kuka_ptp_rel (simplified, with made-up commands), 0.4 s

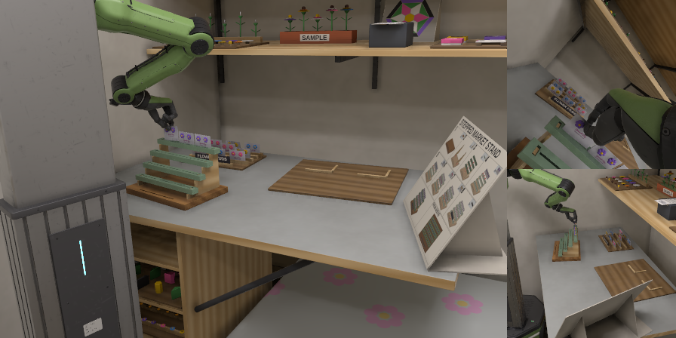R joints -52 69 131 -105 123, 194 -498 201, -13 -36 -93, 21 -92 33, 0, tips 21 46 121, 21 57 125, 5 34 78, -9 33 67. Torso joints 833. Base. Camera -1215 396 559, 71 -64 -30, -68 -74 -3

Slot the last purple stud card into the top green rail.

PTP_REL {A1 -2.79, A2 2.19, A3 -0.07, A4 2.53, A5 5.64}
